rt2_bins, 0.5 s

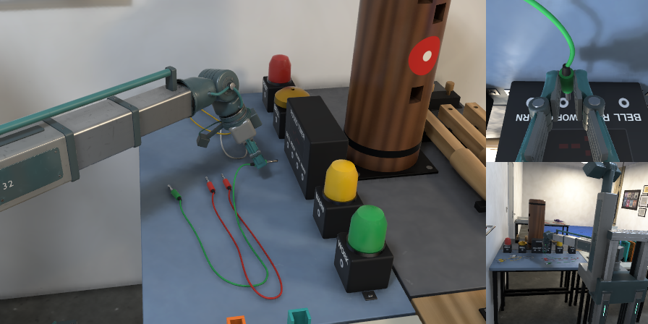R 703 434 69, 42 4 -90, -9 100 0, 13. Base. Camera 470 -678 792, 15 83 -54, 99 -17 1

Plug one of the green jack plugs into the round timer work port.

0 137 128 120 128 128 119 255 128 128 128
